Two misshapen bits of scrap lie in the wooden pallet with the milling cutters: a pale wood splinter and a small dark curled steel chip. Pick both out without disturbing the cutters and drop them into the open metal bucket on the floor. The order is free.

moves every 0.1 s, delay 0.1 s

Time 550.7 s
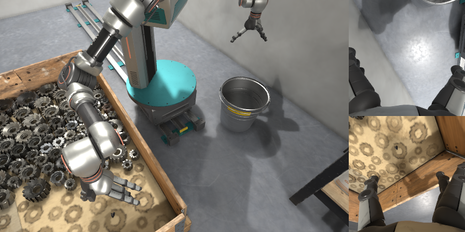C550 R436675313503600494600497496126t500425645i523602629m500574646r477602630e407624398 L607677546500600500401500483126t500602625i523398629m500398629r477400630e582582620

R482493508505503502500
R489496505
R495498502501501501500
hold
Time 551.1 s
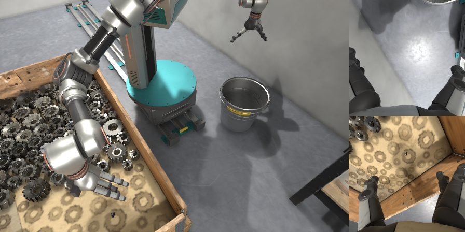C550 R429672317500600500600500492126t500425645i523602630m500574646r477602630e405623399 L607677546500600500401500483126t500602625i523398629m500398629r477400630e582582620

hold
hold
hold
R501507500t500505500m500496500
R501514500t500510500m500490500
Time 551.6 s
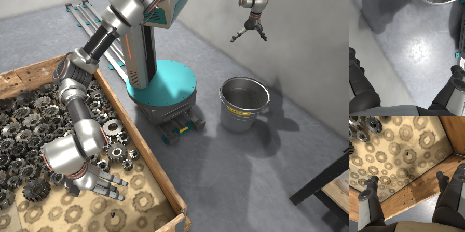C550 R428672317500600500600500492126t500425645i523602629m500574646r477602630e405623399 L607677546500600500401500483126t500602625i523398629m500398629r477400630e582582620

R500522500500499500500t500512500m500488500
R499528500t500511500m500489500
R500530500500499500500t500509500m500489500
R500531500500498500500t500507500m500488500
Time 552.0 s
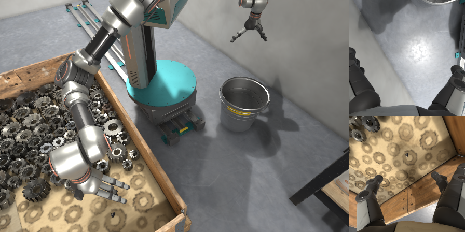C550 R429681316500600500600500493107t500436645i523602629m500561647r477602630e406625399 L607677546500600500401500483126t500602625i523398629m500398629r477400630e582582620

R500531500t500506500m500488500
R500530500500499500500t500506500m500488499
R500530500500499500500t500507500m500488494
R500530500t500508500m500488489
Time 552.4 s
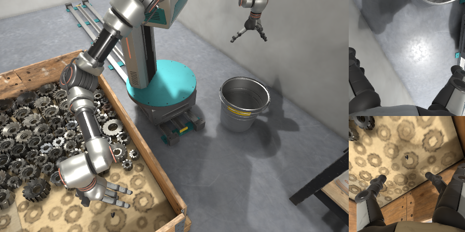C550 R429697316500600501600500495083t500444645i523602630m500546646r477602630e410629399 L607677546500600500401500483126t500602625i523398629m500398629r477400630e582582620

R500530500499499500500t500509500m500488486
R500530500499498500500t500509496m500490489
R501530500t500509493m500490494
R500530500500499500500t500509491m500490498
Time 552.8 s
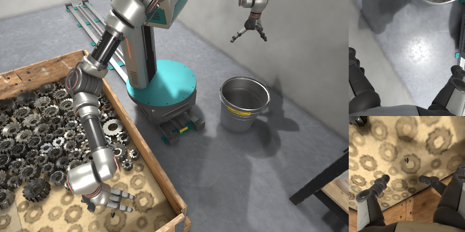C550 R429708316500600500600500497061t500452645i523602630m500531633r477602630e413631398 L607677546500600500401500483126t500602625i523398629m500398629r477400630e582582620

R500530500500499500500t500510488m500494500
R500530501500499500500t500512489m500496500
R500530501500499500500t500510492m500498500
R500529500499498500500t500507497
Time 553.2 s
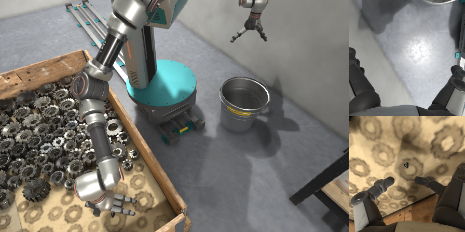C550 R429724317500600501600500499037t500468631i523602630m500523631r477602630e421635395 L607677546500600500401500483126t500602625i523398629m500398629r477400630e582582620

R500525499t500506500
R500521500t500506501
R500516500
R500512500500499500500t500503500
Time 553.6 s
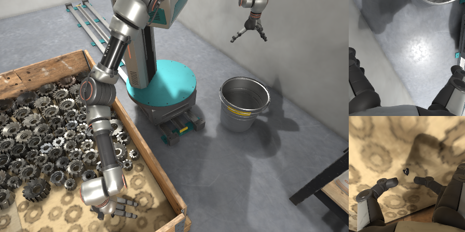C550 R429735316500600500600500500029t500475629i523602630m500522631r477602630e426637392 L607677546500600500401500483126t500602625i523398629m500398629r477400630e582582620

R500508500
R501504500
R500502500
hold
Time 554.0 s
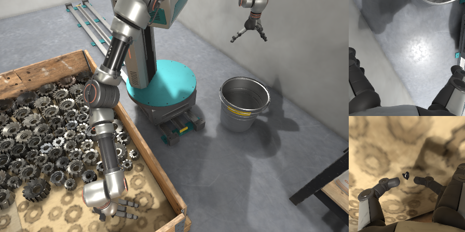C550 R429737316500600500600500501027t500477629i523602629m500522631r477602630e428637391 L607677546500600500401500483126t500602625i523398629m500398629r477400630e582582620

hold
hold
R500501500
R499503500
R499505500
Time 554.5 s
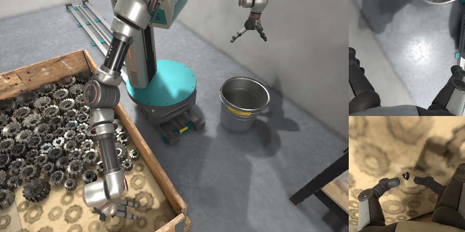C550 R429738316500600500600500501027t500477629i523602629m500522631r477602630e428638391 L607677546500600500401500483126t500602625i523398629m500398629r477400630e582582620

R499505500500500501500
R499505500
R500505500
R500504500
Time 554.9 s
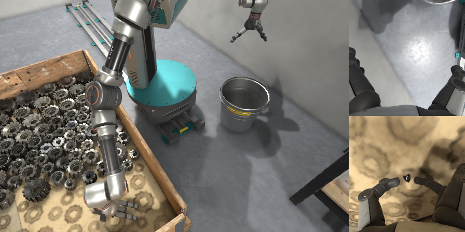C550 R428740316499600500600501501027t500477629i523602629m500522631r477602630e430638390 L607677546500600500401500483126t500602625i523398629m500398629r477400630e582582620

R500504500
R500503500
R500503500
R500503500
